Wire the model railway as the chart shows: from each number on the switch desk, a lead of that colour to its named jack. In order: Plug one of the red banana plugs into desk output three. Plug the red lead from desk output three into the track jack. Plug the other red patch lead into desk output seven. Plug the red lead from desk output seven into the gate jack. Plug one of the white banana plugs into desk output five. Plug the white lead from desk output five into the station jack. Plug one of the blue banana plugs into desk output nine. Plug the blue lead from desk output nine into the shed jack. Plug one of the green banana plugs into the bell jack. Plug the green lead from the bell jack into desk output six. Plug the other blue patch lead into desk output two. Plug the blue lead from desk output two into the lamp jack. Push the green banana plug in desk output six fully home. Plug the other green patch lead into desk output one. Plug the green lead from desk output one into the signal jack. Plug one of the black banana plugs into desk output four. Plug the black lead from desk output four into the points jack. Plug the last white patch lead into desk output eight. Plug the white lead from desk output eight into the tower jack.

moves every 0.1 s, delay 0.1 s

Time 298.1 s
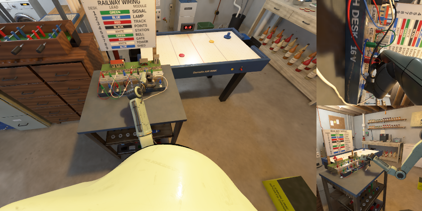C555 R493652410573549548453485587000t521543629i525568632m508554575r486552567e490658281

R502515501
R503512502
hold
hold
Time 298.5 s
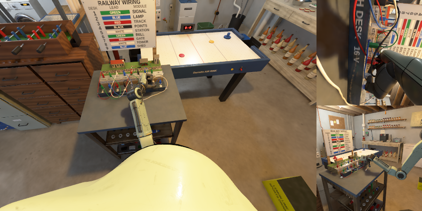C555 R493654410573549548453485587000t519543628i525568632m508554575r486552567e491659281

R502506501
R501501501
R500498501
R500497501
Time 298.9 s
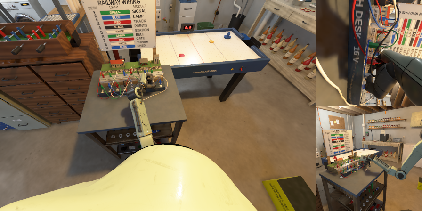C555 R492654410573549547453486587000t520543628i525568632m508554575r486552567e490658281

R501497500
R501497500
hold
hold
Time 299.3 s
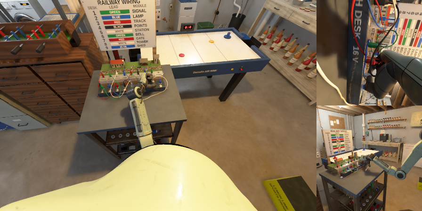C555 R492653410573549547453486587000t521542628i525567632m508554575r486552567e490658281

R500505500
R500510500
R500509500
R501506500
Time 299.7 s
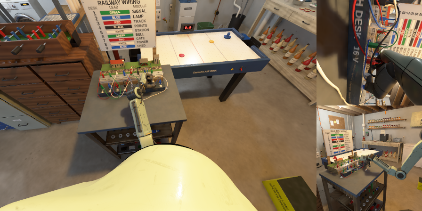C555 R492654410573548548453485587000t520543628i525568632m508554575r486552567e490658281

R501505500t504515492i503485489m500499503r500499503
Rt503503498i501498495m500498508r500497507
Rt502494501i499508498m500500510r500499509
Rt502492502i498510499m500501509r500499507
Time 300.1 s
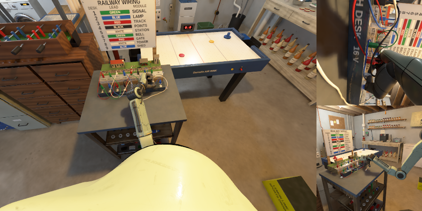C555 R493654410573549548453486587000t520543628i525568631m508552579r486550570e490658281

Rt502492502i498509501m500500507r500499506
Rt501494500i499503500
hold
R499500500499500502500t501498500i500499500
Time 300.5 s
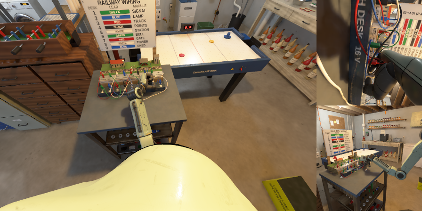C555 R493655410573549547453486587012t522535629i523578630m508552589r487548579e490658281

R497496499497501508500
R494491497496503514500t502500500
R492484495495503517500t501501500
R492478494494503518500t500502500
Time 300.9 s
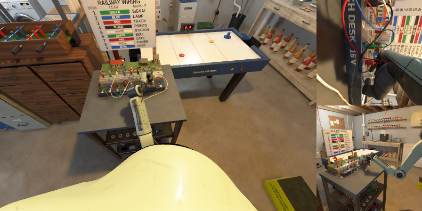C555 R491653409568559544456484589013t523533629i523578631m508552590r486548580e490657283

R493474493493504518500t499502500
R493471492493504518500
R492469490494503518500
R492470487494503517500
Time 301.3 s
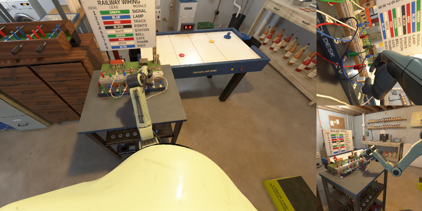C555 R487643405551579535466482592011t522535629i523577631m508552590r486548580e489653292

R491473484493504517500
R490477482493504518500
R489484478494503518500
R489492474494503518500
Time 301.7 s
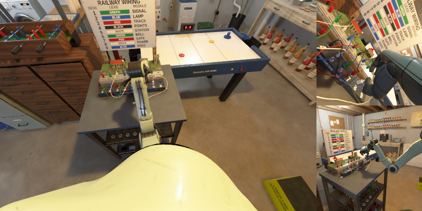C555 R482633399532591526474482595011t522535629i523577631m508552590r486548580e489647301

R489503473493504518500
R490513474493504518500
R491521478493503518500
R493526481493503518500
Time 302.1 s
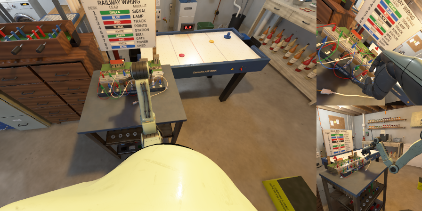C555 R475633386504599516484485598011t522535629i523577631m508552590r486548580e492650298

R494529485493503518500
R496531488493503518500
R497532492494503518500
R499532494494504517500
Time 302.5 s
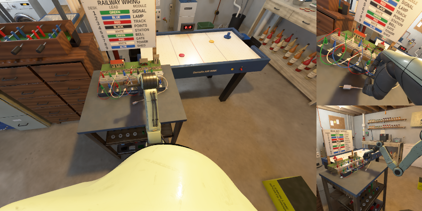C555 R471645379477597506492492599011t522535629i523577631m508552590r486548580e497656287

R500528496494504517500
R500523498495503517500
R500513499497502510500
R500504500499501503500
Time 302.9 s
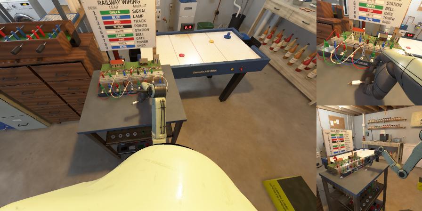C555 R469657376452588500499499600011t522535629i523577631m508552590r486548580e502660277

hold
hold
R489503495500493500500
R478507490500486500500
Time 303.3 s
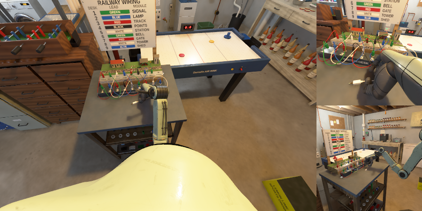C555 R469658376450587500500500600011t522535629i523577631m508552590r486548580e502661277

R471513488500484500500
R470518488500484500500
R480519491500484500500
R492517496500486500500
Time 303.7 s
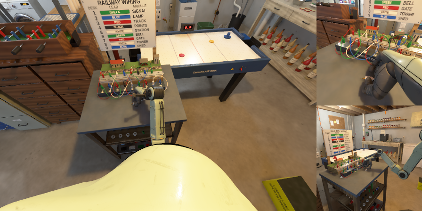C555 R459662372451587490480500598011t522535629i523577631m508552590r486548580e500661276

R503511503500492501500
R511505506500497501500
R512503506
R510502506m500501501
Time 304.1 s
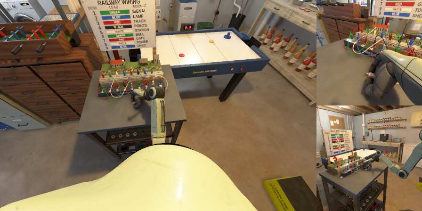C555 R457668371453587482463500593011t522535629i523577631m508552589r486548580e501660279

R506502504t499500500
hold
Rt498500500
Rt499502500i500497500
Rt499504500i501495500
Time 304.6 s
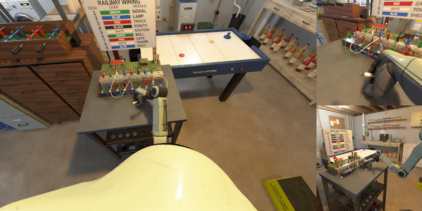C555 R460669373453586481463500593010t523536628i523577630m508553590r486548580e502660280

hold
Ri500495500
Ri500495500
Rt499502500i500495500
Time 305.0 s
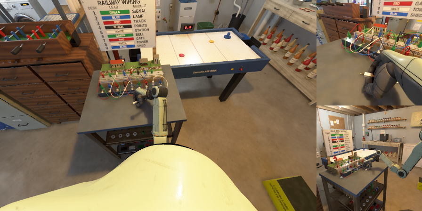C555 R460669373453586481463500593004t523539628i524572630m508553590r486548580e502660280

Rt499502500i501495500
Rt499499500i500499500
Rt500508497i501492496m500500498r500500498
Rt501516493i503485491m500499496r500500496
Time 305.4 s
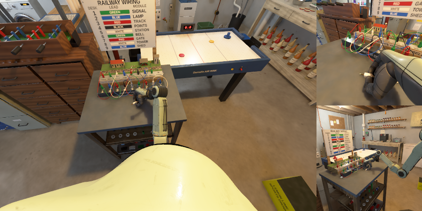C555 R460669373453586481463500593002t523540628i525568631m508553590r486548580e502660280

Rt502521490i504481488
Rm500500496r500500496
R501499497502500496500t502521489m500500496r500500497
R501496492505501490500i504480487m500500496r500500497
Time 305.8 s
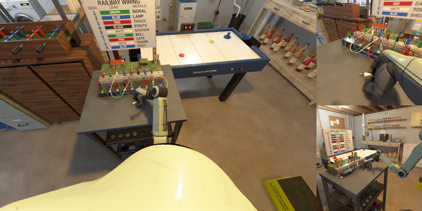C555 R460669373453586481463500593000t523541628i525567631m508552586r487548575e502660280

R501486488507501486500m500500496r500501497
R503473486508500485500
R511466492508500485500m500500496r500501497
R524464504508500485500
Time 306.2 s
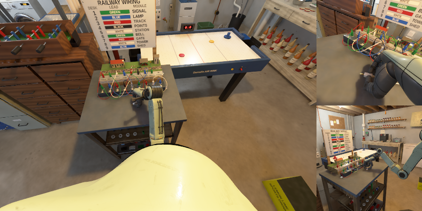C555 R462663368470595491463497593000t523542628i525567631m508552580r486549571e499660277

R534465512508500485500m500501497r500501497
R538467515508500485500
R539468515508500485500
R540469516508500485500m500501499r500501499
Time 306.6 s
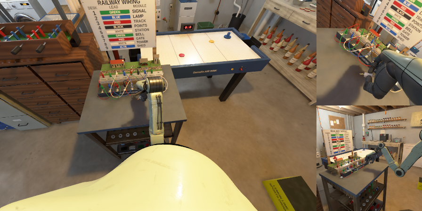C555 R476648372492600504463494593000t523542628i525567631m508553577r486550568e499657286

R538471521508500485500
R535473528508500485500
R529476535508500484500
R522481542508501484500
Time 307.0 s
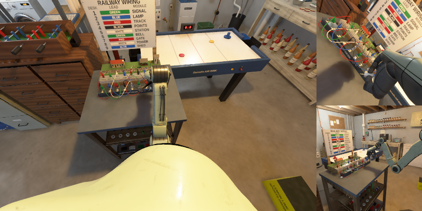C555 R494635382514598516461491592000t523542628i525567631m508554576r486551567e502651297

R514486547509501485500
R506491550509500485500
R502495551509500485500
R499497552510500484500
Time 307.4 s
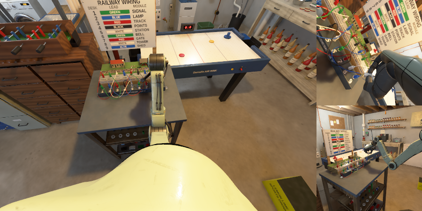C555 R502628403536589526459490591000t523542628i525567631m508554576r486551567e499644307

R498500552510500484500
R498503552510500485500
R498513545510499485500
R498528534510499485500
